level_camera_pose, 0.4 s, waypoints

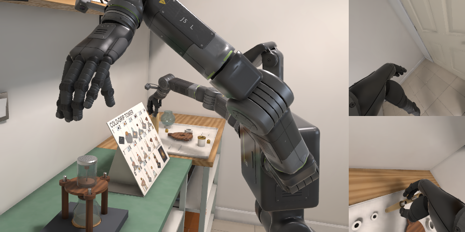R -88 446 1910, -1 100 3, -50 -3 87, 30, tips 15 24 125, 24 70 125, 6 70 125, -10 41 66, -22 39 60. L -133 129 584, 0 100 0, 43 0 90, 96, tips 15 12 123, 21 -106 124, 4 -106 125, -13 -107 122, -28 -104 102. Base. Camera 597, 1 23 97, 100 -6 0
R478611727499600503450497587030t500500500i500500500m500500500r500500500l500500500 L467532396500600500543500590096t500500500i500500500m500500500r500500500l500500500 B500500500

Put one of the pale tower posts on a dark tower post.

R478617727499600503450497587019t500506500i500495500m500495500r500500499l501500499
